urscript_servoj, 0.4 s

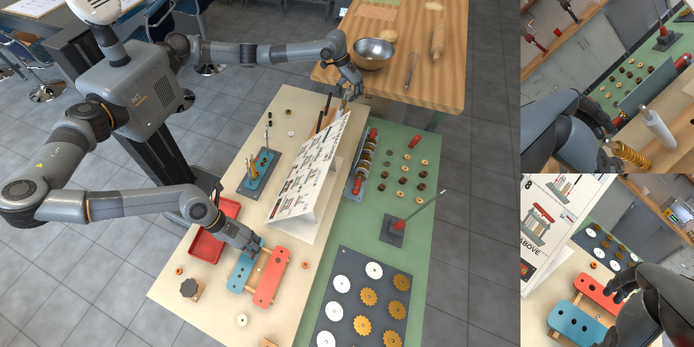R joints 80 84 -93 114 58 -46 65, 624 -280 133, 0 -1 -100, 100 0 0, 70, tips 17 3 124, 28 90 125, 6 90 124, -16 90 121. L joints 53 50 -17 58 57 -71 -6, 736 449 171, 0 0 -100, -99 12 0, 36, tips 17 -21 124, 26 -72 125, 6 -73 125, -15 -73 121. Torso joints 610. Base. Camera 799 -430 857, -27 46 -85, 89 44 -5
servoj([1.3962, 1.4709, -1.6241, 1.9896, 1.0083, -0.8069, 1.1309]) # right
rq_move(69) # right
set_thumb([0.017, 0.003, 0.124]) # right
set_index([0.028, 0.090, 0.125]) # right
set_middle([0.006, 0.090, 0.124]) # right
set_ring([-0.016, 0.090, 0.121]) # right
servoj([0.9184, 0.8723, -0.3029, 1.0209, 0.9931, -1.2348, -0.0980]) # left
rq_move(161) # left
set_thumb([0.017, -0.021, 0.124]) # left
set_index([0.026, -0.072, 0.125]) # left
set_middle([0.006, -0.073, 0.125]) # left
set_ring([-0.015, -0.073, 0.121]) # left
set_torso([0.610])
set_base([0.000, 0.000, 0.0000])

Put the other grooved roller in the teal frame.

set_thumb([0.017, 0.004, 0.124]) # right
set_ring([-0.017, 0.091, 0.121]) # right
servoj([0.9163, 0.8636, -0.3104, 1.0095, 0.9860, -1.2260, -0.1005]) # left
rq_move(165) # left
set_thumb([0.017, -0.023, 0.124]) # left
set_index([0.026, -0.070, 0.125]) # left
set_middle([0.006, -0.071, 0.125]) # left
set_ring([-0.015, -0.072, 0.121]) # left
